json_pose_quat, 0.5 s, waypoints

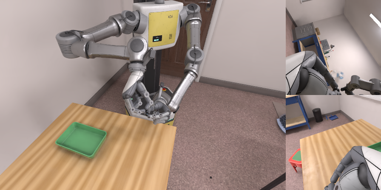R 674 -380 881, 57 31 -76, 21 -95 -24, 0, tips 18 41 122, 19 59 124, 7 47 77, -11 43 68. L 676 -368 855, 25 -89 38, -96 -27 -1, 0, tips 17 -39 134, 18 -61 135, 7 -49 68, -11 -47 60. Camera 1016 -536 1273, -70 30 -64, 40 92 -1
{"right": {"position": [0.674, -0.380, 0.881], "rotation": [0.147, -0.936, -0.063, -0.313], "gripper": 0.000, "thumb": [0.018, 0.041, 0.122], "index": [0.019, 0.059, 0.124], "middle": [0.007, 0.047, 0.077], "ring": [-0.011, 0.043, 0.068]}, "left": {"position": [0.676, -0.368, 0.855], "rotation": [0.498, 0.442, -0.341, 0.664], "gripper": 0.000, "thumb": [0.017, -0.039, 0.134], "index": [0.018, -0.061, 0.135], "middle": [0.007, -0.049, 0.068], "ring": [-0.011, -0.047, 0.060]}}

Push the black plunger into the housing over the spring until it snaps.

{"right": {"position": [0.675, -0.379, 0.877], "thumb": [0.018, 0.044, 0.121], "index": [0.019, 0.058, 0.123], "middle": [0.007, 0.047, 0.078], "ring": [-0.011, 0.043, 0.069]}, "left": {"thumb": [0.013, -0.074, 0.117], "index": [0.024, -0.027, 0.116], "ring": [-0.011, -0.046, 0.060]}}
